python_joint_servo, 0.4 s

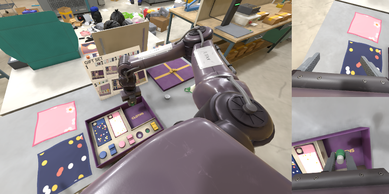R joints 93 50 -112 102 -70 -3 -19, 458 -239 116, 1 0 -100, -33 -94 0, 25. L joints 1 -2 27 134 65 -107 -87, 411 402 237, 64 0 -77, 0 -100 0, 110. Torso joints 816. Base. Head -41 53. Camera 111 -49 699, 45 -39 -80, -66 -75 0
right.servo_j([1.620, 0.869, -1.960, 1.788, -1.215, -0.051, -0.325])
right.gripper.move(0.025)
left.servo_j([0.016, -0.038, 0.477, 2.335, 1.140, -1.864, -1.524])
left.gripper.move(0.110)
torso.move(0.816)
base.move(0.000, 0.000, 0.000)
head.move(-0.718, 0.927)

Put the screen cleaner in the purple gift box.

right.servo_j([1.598, 0.992, -1.963, 2.096, -1.240, -0.177, -0.222])
right.gripper.move(0.023)
left.servo_j([0.017, -0.038, 0.476, 2.335, 1.141, -1.863, -1.524])
